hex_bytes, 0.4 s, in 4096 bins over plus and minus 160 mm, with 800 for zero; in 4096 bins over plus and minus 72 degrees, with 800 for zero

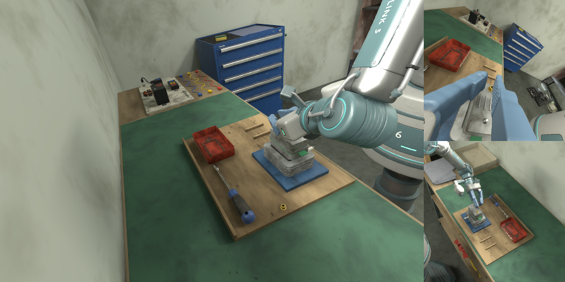R 138 300 497, -19 43 88, 92 -23 32, 15. Base. Camera 1317, -9 57 82, 99 16 0

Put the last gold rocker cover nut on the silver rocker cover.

6CD5C54818A98277AAB4C800800800
